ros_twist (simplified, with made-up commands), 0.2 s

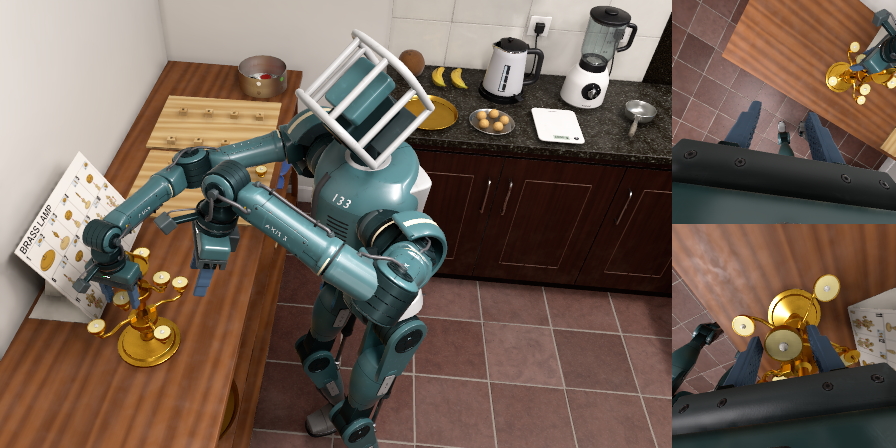R 597 -96 262, -2 0 -100, 74 -67 -1, 55. L 469 192 578, 30 -6 -95, -21 -98 0, 55. Base. Camera 608 947 1407, -35 -64 -68, -90 44 4

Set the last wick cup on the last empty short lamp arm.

right_twist: {linear: {x: 0.002, y: -0.005, z: 0.075}, angular: {x: 0.00, y: 0.00, z: 0.00}}
right_gripper: {position: 0.055}
left_twist: {linear: {x: 0.000, y: 0.000, z: 0.000}, angular: {x: 0.00, y: 0.00, z: 0.00}}
left_gripper: {position: 0.055}
cmd_vel: {linear: {x: 0.000, y: 0.000}, angular: {z: 0.00}}
